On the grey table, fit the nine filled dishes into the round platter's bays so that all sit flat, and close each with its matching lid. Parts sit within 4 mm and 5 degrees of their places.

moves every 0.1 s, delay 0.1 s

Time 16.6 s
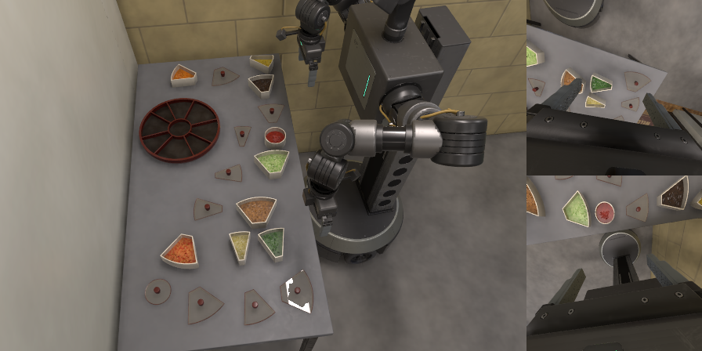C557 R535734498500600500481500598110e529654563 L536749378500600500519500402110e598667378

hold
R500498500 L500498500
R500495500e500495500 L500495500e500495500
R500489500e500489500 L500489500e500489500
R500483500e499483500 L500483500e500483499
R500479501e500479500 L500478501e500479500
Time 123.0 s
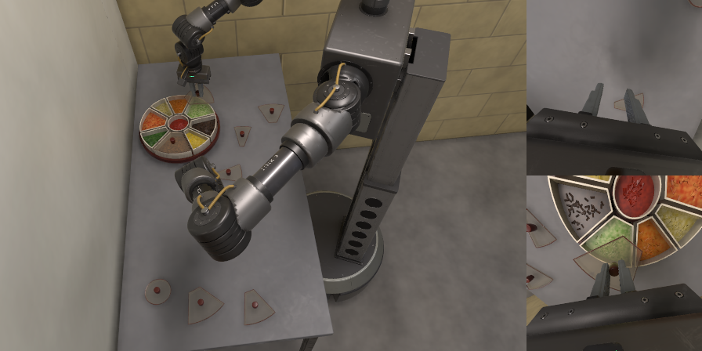C557 R438787523500600500400500506016e489690547 L466787387499600500403499525038e479687338

R495519488500488501500 L530501441
R498516496 L530500442
R500510500 L530500442
R501505501500500500500 L531501442
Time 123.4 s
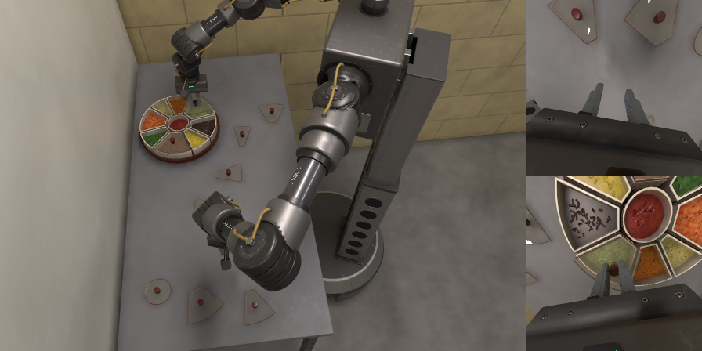C557 R436793518499600500400499491016e489695537 L478788363499600500403499525038e502683322

L530503442e558487482
L529506444e552490487
Re500500501 L523514453e534495493
L516525469
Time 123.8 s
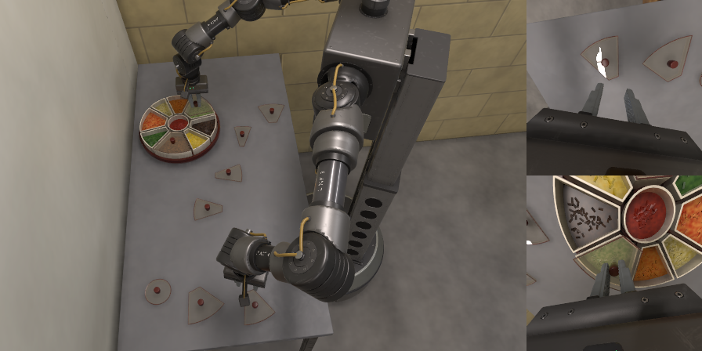C557 R436794518499600500400499491016e489696536 L490790341499600501403499525038e524678315

L507529485
L502525495e477504504
L499515500e481501504
L500507501
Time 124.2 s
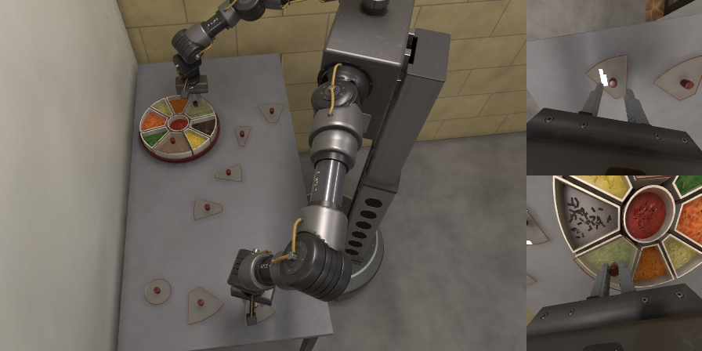C557 R436794519500600500400500491016e489696536 L493800335500600500403500525038e523678315

hold
hold
hold
hold
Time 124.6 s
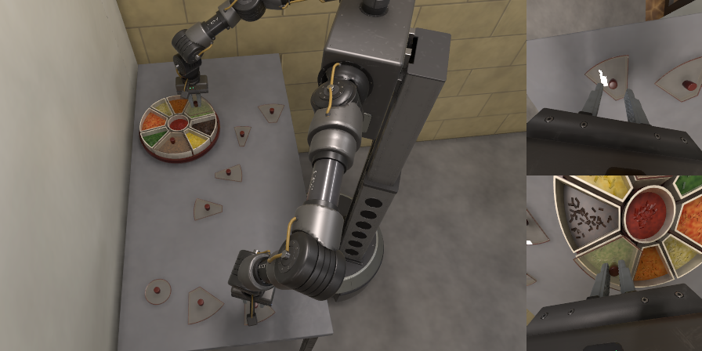C557 R437794518499600500400500491016e489696536 L493801335499600500403499525038e521678316

hold
L500500501
hold
L500499501
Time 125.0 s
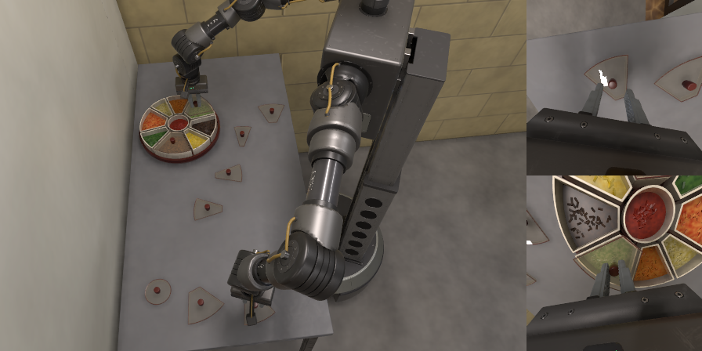C557 R436794519500600500400500491016e489696536 L492801335499600500403499525038e521678316

hold
hold
hold
R502502500 L501505500
R503504500 L502510501
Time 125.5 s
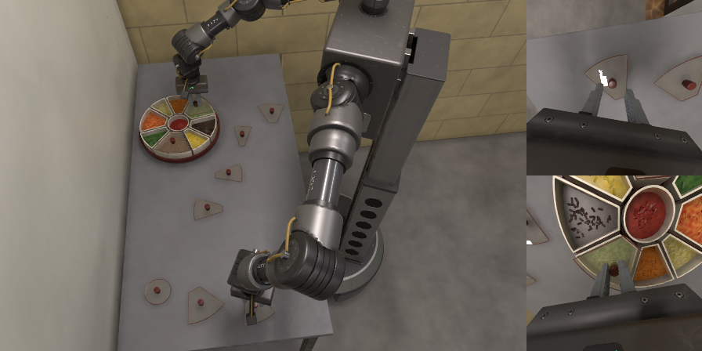C557 R436794519500600500400500491016e489696536 L492801335499600500403499525038e520678316

R503507500 L502518501
R501508500 L501522501
R500509500 L500521500
R500507500 L501515500
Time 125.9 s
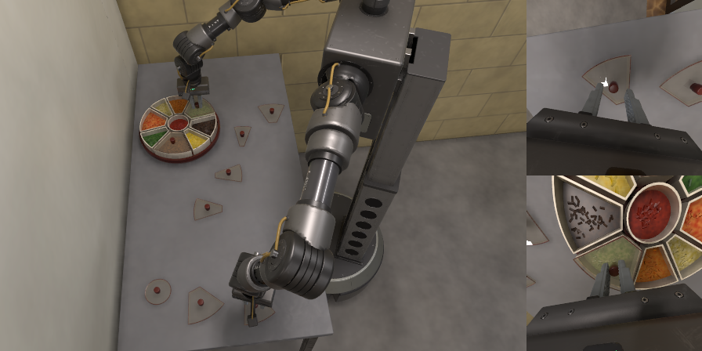C557 R437797519500600500400500491016e489698536 L493807335499600500403499525038e515681317

R501504500 L500507500
R501502501
L500500501
L500500501500500500462
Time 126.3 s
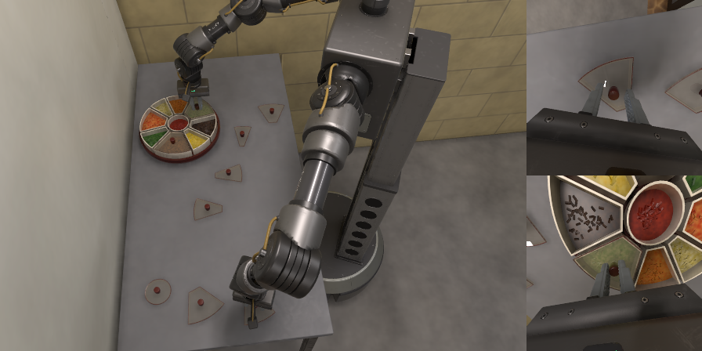C557 R437798518500600500400500491016e490699535 L493811335499600500403499525038e511683319

hold
hold
hold
hold
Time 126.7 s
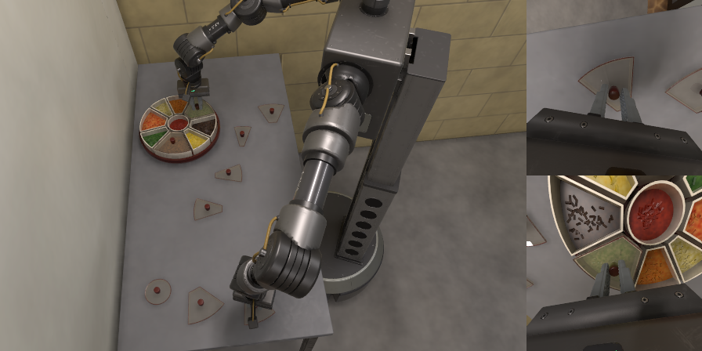C557 R437798518500600500400500491016e490699535 L493811335499600500403499525018e511683319

hold
hold
hold
R500502501500500500512
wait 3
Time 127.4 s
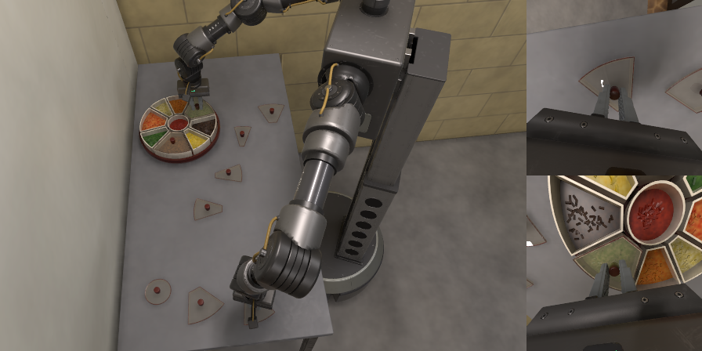C557 R437798519500600500400500491026e490699535 L493811335499600500403499525016e511683319

hold
hold
R500497500500500500516 L500496500
R500492500 L500490500
R501481502 L500478500
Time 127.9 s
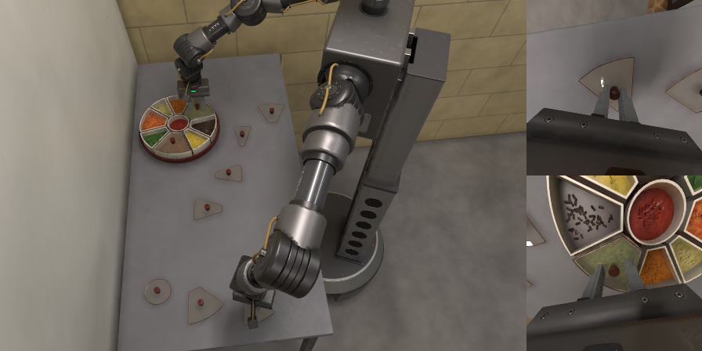C557 R437798519500600500400500491042e490699535 L493811335500600500403499525016e512683319

R502469504 L501464500
R506467516 L499453505500503500500
R514476535 L496449513500508500500
R520488551 L489459528499517500500
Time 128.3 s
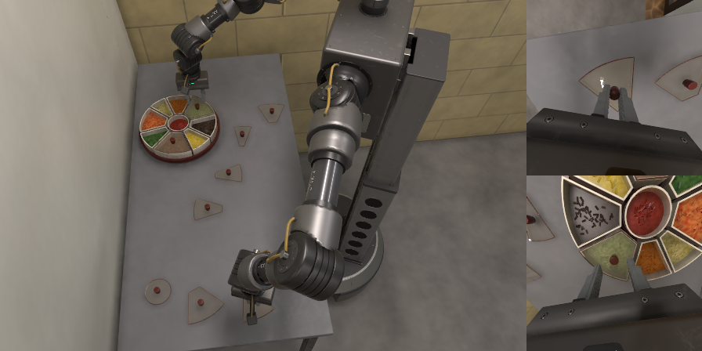C557 R438788520499600501400499491044e489691543 L493798336499600501403499526016e522677315

R520496558 L481476546499527499500
R518500556 L474491559499534499500
R516501550e516493543 L471498563500538499500
R513501536e513493530 L472501561500538500500
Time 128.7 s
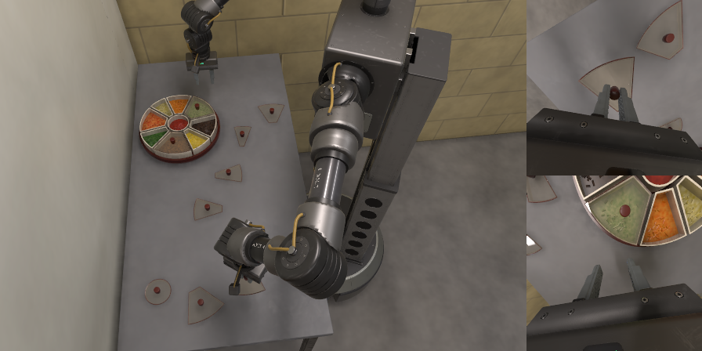C557 R446785542499600500400499491044e494686566 L486787351499600500417500556016e518677317

R510499524 L473500561501538500500
R507499513 L474500562500537500500
L473499563500537500500
L473500563500537500500
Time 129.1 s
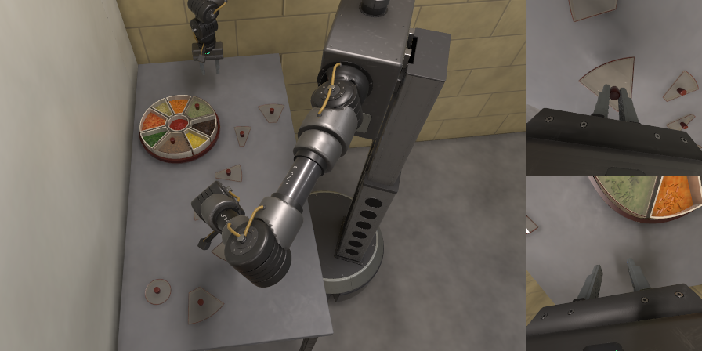C557 R450785553499600500400499490044e497684575 L475787376500600500456500590016e495686327

R499501501 L472500562500537500500e445511549
L473500561500537500500e448507555
L473499562500538501500
L475499562500538501500
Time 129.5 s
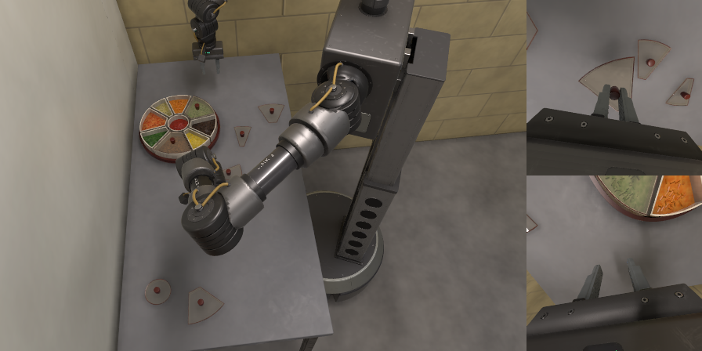C557 R449785553500600500400500491044e498684575 L464787400500600500506500600016e472692346

L474499563500538500500
L474499562500537500500
L473499562500537500500
L473499562500537501500e478497563
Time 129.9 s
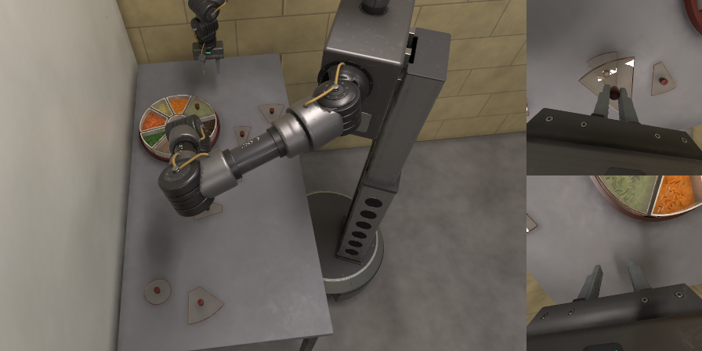C557 R450785553500600500400500491044e498684575 L453787425500600500556500583016e457694370

L473499562500538501500e482495564
L473499562500538501500e487494564
L474499562500538500500e492496564
L473499562500538500500e496492568
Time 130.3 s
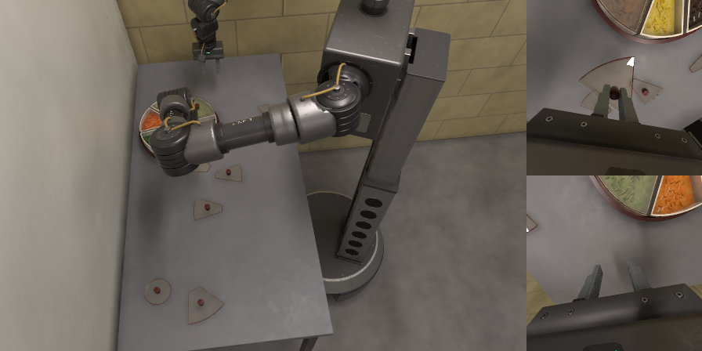C557 R450785553500600500400500491044e498684575 L442787449500600500590500545016e449693395

L473500561500537500500e501493570
L474499559501536501500
L477499553501533501500
L482499543501526501500
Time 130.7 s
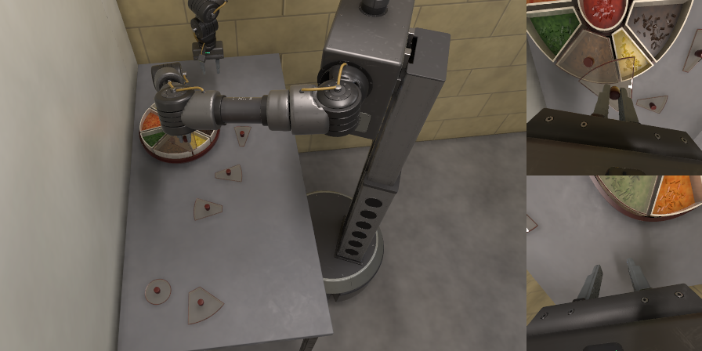C557 R449785553500600500400500491044e498684575 L431787474500600500600500495016e449690423

L487499529500518501500
L492499516500511501500
L497500506
hold
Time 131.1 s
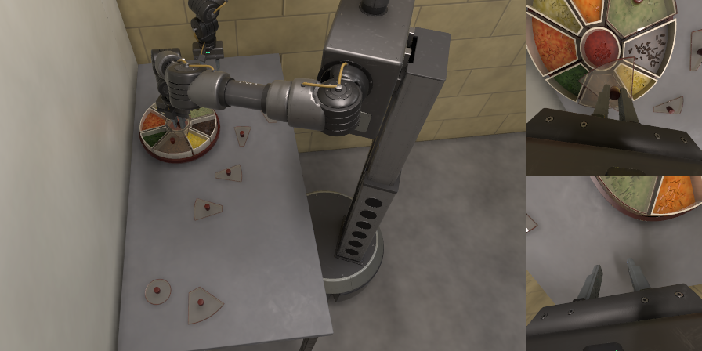C557 R450785554500600500400500491044e498684575 L426786487500600500595500467016e453689439

hold
hold
hold
hold
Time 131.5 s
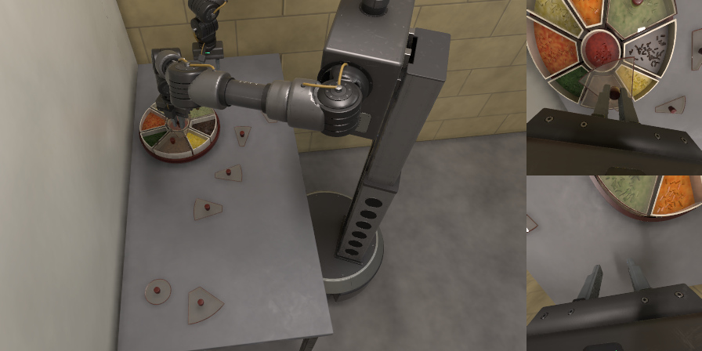C557 R449785553500600500400500491044e498684575 L425786487499600500594501467016e454689440

R501499500
R502499500 L501500499
hold
hold
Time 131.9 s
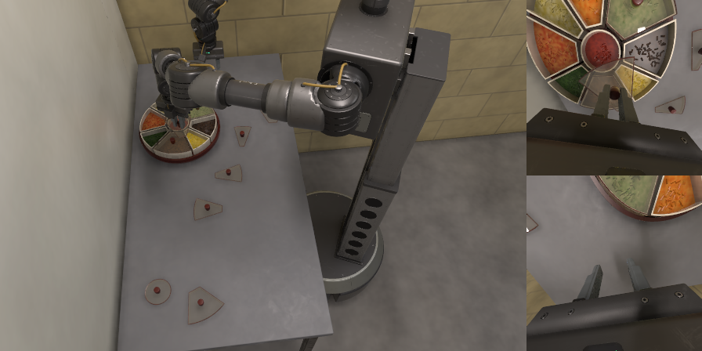C557 R450785553500600500400500491044e498684575 L426787487499600500594501467016e453690440

hold
B501500499
B506500489
B515500472
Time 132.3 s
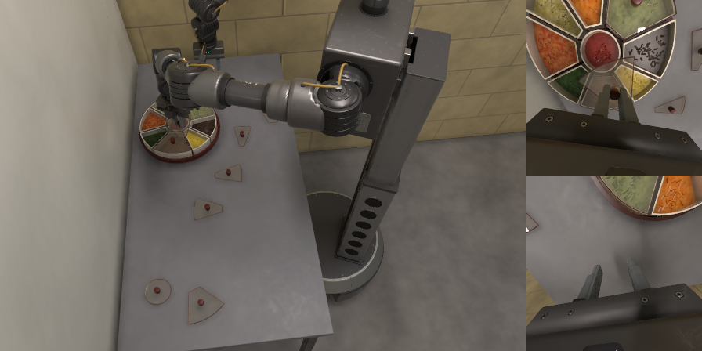C557 R450785554500600500400500491044e498684576 L426786488499600500594501466016e453690440

R500501503 B524499455
L498502505 B530499447
B530499448
B526499455
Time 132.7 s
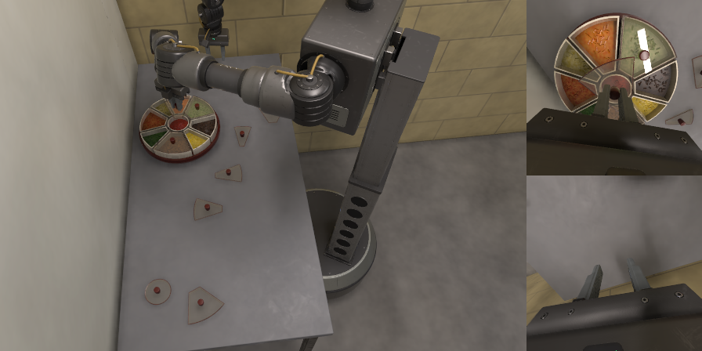C557 R454785575500600500400500505044e504684588 L420787513499600500589501454016e443690458

L502498497 B517500469
hold
R502496494 L502497494
hold
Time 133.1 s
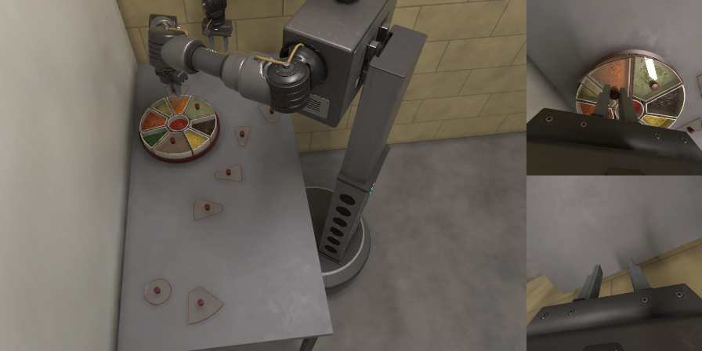C557 R456786586500600500401500512044e508684597 L418787526500600500585500448016e436690474

R500499498
L499501502
hold
hold
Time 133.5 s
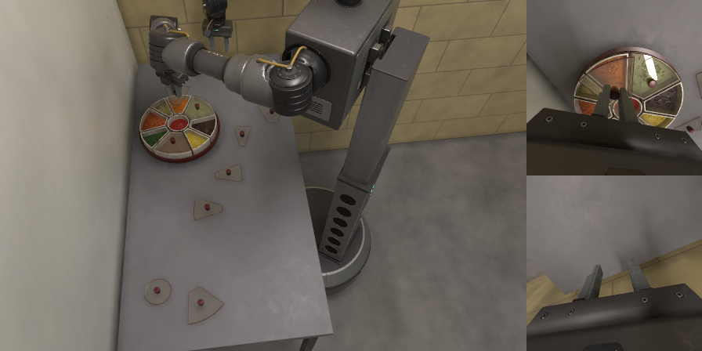C557 R456785585500600500401500512044e508684597 L419787526499600500585501447016e436690473

hold
hold
hold
hold
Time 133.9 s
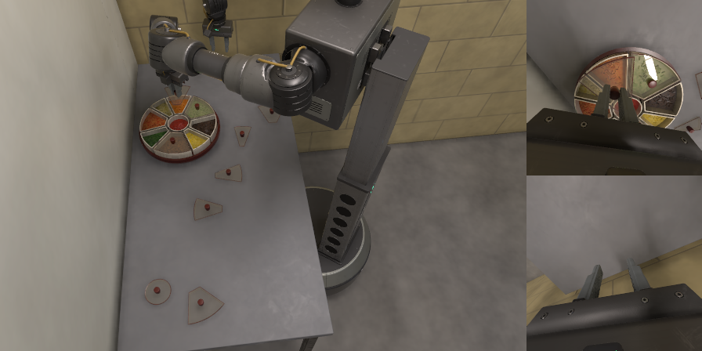C557 R457785585500600500401500512044e508684597 L419786525499600500585501447016e436690473

L499504501
L499508500
L499513499
L498516500
